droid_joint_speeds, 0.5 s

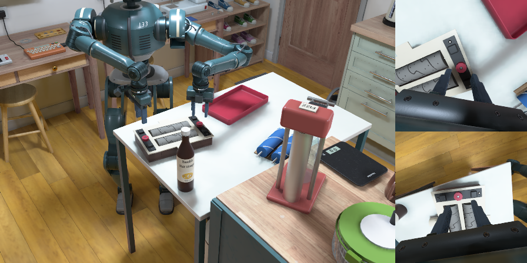R joints 104 -7 -113 60 -65 77 120, 504 77 161, 0 1 -100, -85 -52 0, 44. L joints 53 66 -53 115 -102 98 -147, 400 316 117, 1 -1 -100, 17 99 0, 44. Torso joints 405. Base. Camera 1941 279 1099, -82 2 -57, 1 100 2

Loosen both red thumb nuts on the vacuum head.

[-0.17, -0.13, -0.14, -0.19, 0.00, -0.13, 0.61, 0.60, 0.00, 0.00, 0.00, 0.00, 0.00, 0.00, 0.00, 0.60, 0.000, 0.000, 0.000, 0.000]
